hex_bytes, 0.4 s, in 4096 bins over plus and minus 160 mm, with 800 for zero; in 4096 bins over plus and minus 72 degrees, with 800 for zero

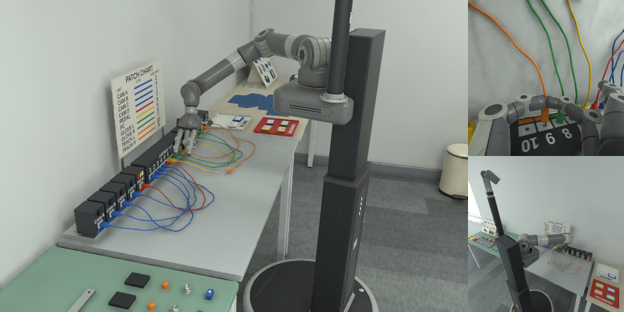R -193 771 1819, -4 93 -36, -20 -36 -91, 0, tips 0 -13 158, 30 103 172, 0 8 160, -30 108 170. Base. Camera 820, 0 40 92, 100 -1 0

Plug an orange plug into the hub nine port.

7B57F88487E280E7F7FFF8007E880C8007FB8028008258188007C5817800800800
